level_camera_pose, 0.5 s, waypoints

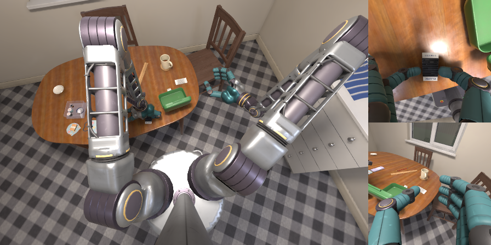R 183 872 636, -62 25 74, 72 -19 67, 59, tips 0 -45 232, 37 42 234, 0 42 234, -37 43 234. L -278 1137 482, -2 99 10, 100 2 1, 49, tips 0 40 210, 37 -161 209, 0 -38 212, -37 -161 209. Camera 1154, 0 93 36, 100 0 0
R546718409438525574572481567059t500500500i500500500m500500500r500500500 L431784370498599510600502501049t500500500i500500500m500500500r500500500

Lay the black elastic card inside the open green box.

R546718409438525574572481567060t500500501 L431788370498599511600502500050i500496496m500499500r500496496
